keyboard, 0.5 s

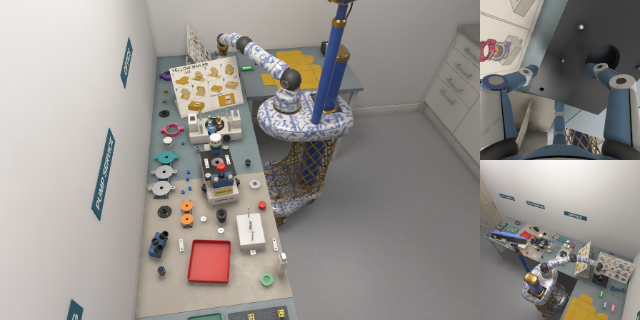R -111 1233 1900, 0 100 0, 99 0 15, 75, tips 0 -45 146, 41 24 147, -39 21 146. Base. Camera 2093, 0 75 66, 100 0 0

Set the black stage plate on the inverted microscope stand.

> a3 r132 s17 q31 x15 index 1 0 1 middle 0 1 1
